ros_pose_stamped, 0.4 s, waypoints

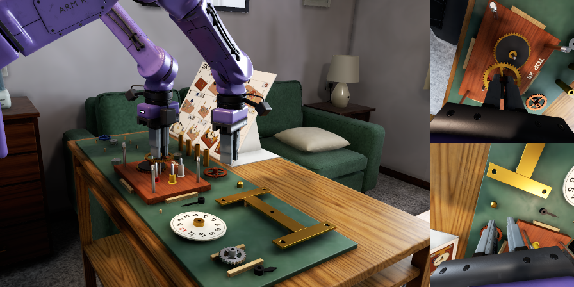R 591 -138 886, 0 0 -100, -86 -50 0, 22. L 461 -17 885, 0 0 -100, 96 27 0, 13. Base. Camera 109 -820 1179, 52 80 -30, 84 -54 3
right_pose: {position: {x: 0.5910, y: -0.1377, z: 0.8862}, orientation: {x: 0.867, y: -0.498, z: 0.002, w: 0.001}}
right_gripper: {position: 0.0222}
left_pose: {position: {x: 0.4606, y: -0.0169, z: 0.8852}, orientation: {x: -0.605, y: -0.796, z: 0.000, w: 0.003}}
left_gripper: {position: 0.0128}
base: {forward: 0.0000, left: 0.0000, turn_left: 0.000}

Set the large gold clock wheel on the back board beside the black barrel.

right_pose: {position: {x: 0.5909, y: -0.1376, z: 0.8863}, orientation: {x: 0.867, y: -0.498, z: 0.002, w: 0.001}}
left_pose: {position: {x: 0.4607, y: -0.0166, z: 0.8518}, orientation: {x: -0.605, y: -0.796, z: -0.001, w: 0.001}}
left_gripper: {position: 0.0000}
